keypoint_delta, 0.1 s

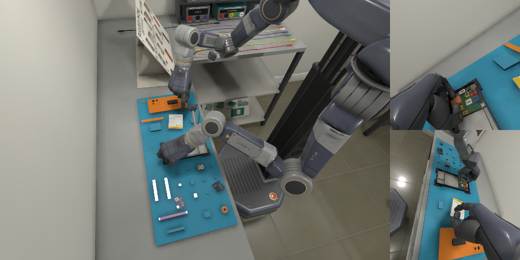R -10 643 619, 5 98 19, -26 19 -95, 0, tips 33 78 94, 29 110 121, 5 40 64, -10 37 59, -22 38 55. L -53 707 367, -13 99 1, 94 12 33, 4, tips 18 -32 107, 18 -59 107, 7 -44 68, -10 -41 61, -22 -40 55. Base. Camera 1518, 4 82 57, 100 -5 0

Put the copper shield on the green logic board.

R500500500t500500500i499500500m500499500r500500500l500500501 L500501500496499498505500501t500498499i501502499m500500501r500500500l500500500 B500500500
